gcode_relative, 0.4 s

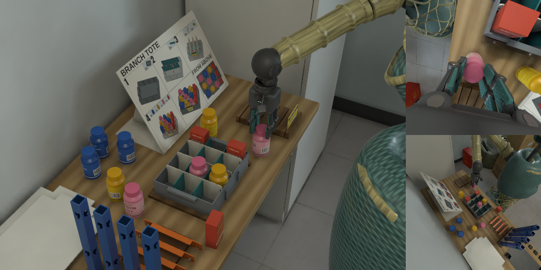R 544 82 103, -1 0 -100, 84 55 -1, 39. Base. Camera -461 813 1187, 66 -34 -67, -47 -88 -1

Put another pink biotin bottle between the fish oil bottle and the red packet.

G91 G1 X0.4 Y0.4 Z42.1 A0.0 B0.0 C0.0 S34.2
